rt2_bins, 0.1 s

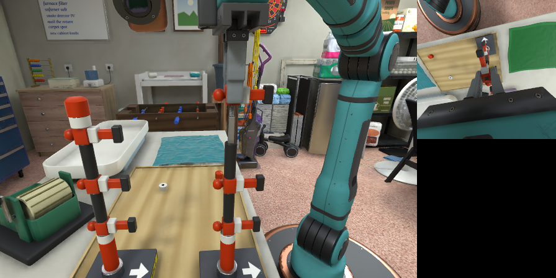R 479 227 373, 0 0 -100, 13 99 0, 18. Camera 572 512 417, -19 -92 -35, -98 20 -1

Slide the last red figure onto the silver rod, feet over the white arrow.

0 128 128 126 128 128 128 230
